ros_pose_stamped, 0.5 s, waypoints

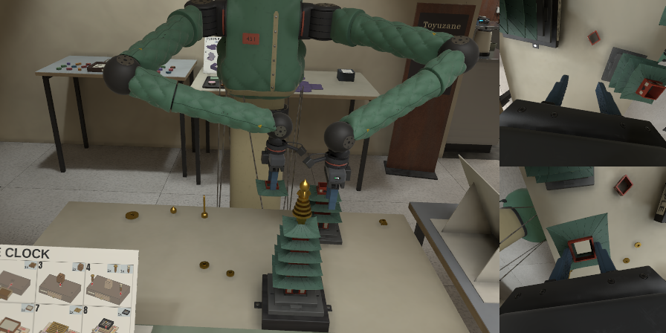R 565 52 220, -4 -5 -100, 99 11 -5, 43. L 723 224 249, -1 -1 -100, -100 3 1, 52. Base. Camera 1816 -12 889, -90 -1 -44, -2 100 3
right_pose: {position: {x: 0.5648, y: 0.0517, z: 0.2196}, orientation: {x: 0.668, y: 0.743, z: -0.034, w: 0.002}}
right_gripper: {position: 0.0427}
left_pose: {position: {x: 0.7228, y: 0.2244, z: 0.2495}, orientation: {x: 0.695, y: -0.719, z: -0.001, w: 0.007}}
left_gripper: {position: 0.0522}
base: {forward: 0.0000, left: 0.0000, turn_left: 0.000}

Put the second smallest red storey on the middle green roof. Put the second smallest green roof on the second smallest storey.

right_pose: {position: {x: 0.5454, y: 0.1858, z: 0.2793}, orientation: {x: 0.705, y: 0.708, z: -0.044, w: 0.000}}
right_gripper: {position: 0.0313}
left_pose: {position: {x: 0.7812, y: 0.2194, z: 0.2407}, orientation: {x: 0.695, y: -0.719, z: 0.002, w: 0.003}}
base: {forward: 0.0000, left: 0.0001, turn_left: 0.000}
